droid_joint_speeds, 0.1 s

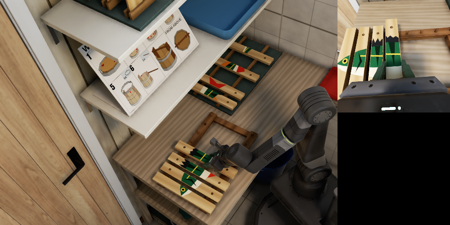R joints -70 13 122 -65 31 99, 335 352 66, 59 26 -77, 41 -91 0, 42. Torso joints 297. Base. Camera -420 772 1604, 56 -21 -80, -52 -84 -14

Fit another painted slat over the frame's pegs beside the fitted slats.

[0.04, 0.05, 0.00, -0.09, -0.05, 0.07, 0.70, 0.000, 0.000, 0.000, 0.00]
